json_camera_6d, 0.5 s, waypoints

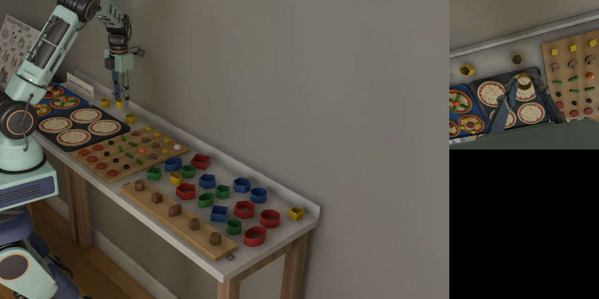R -373 -181 2074, -5 87 49, 71 38 -60, 35. Base. Camera 968, 5 -88 -48
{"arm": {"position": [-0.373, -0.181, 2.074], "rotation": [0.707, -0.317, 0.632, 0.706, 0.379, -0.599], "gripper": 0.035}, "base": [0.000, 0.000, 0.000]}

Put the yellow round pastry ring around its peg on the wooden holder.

{"arm": {"position": [-0.318, -0.090, 1.903], "rotation": [0.707, -0.311, 0.636, 0.706, 0.373, -0.602], "gripper": 0.029}, "base": [0.000, 0.000, 0.000]}
